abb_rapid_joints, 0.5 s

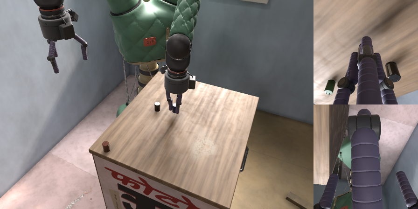R joints 21 26 11 79 -22 59 -11, 548 -433 237, 0 0 -100, 0 -100 0, 102. L joints -21 76 8 50 -23 56 69, 640 -98 36, 0 1 -100, 56 -83 -1, 20. Torso joints 265. Camera 1265 -388 619, -73 25 -64, 33 94 0
T_ROB_R: MoveAbsJ [21.0,25.5,10.6,78.8,-21.8,59.5,-10.8], vmax, fine, tool0;
T_ROB_R: g_MoveTo 101.9;
T_ROB_L: MoveAbsJ [-20.8,75.8,8.3,49.5,-23.4,56.0,69.4], vmax, fine, tool0;
T_ROB_L: g_MoveTo 20.3;
Set_torso [265.1];

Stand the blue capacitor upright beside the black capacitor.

T_ROB_L: MoveAbsJ [-20.8,76.8,8.5,48.9,-23.2,55.3,70.0], vmax, fine, tool0;
T_ROB_L: g_MoveTo 0.4;
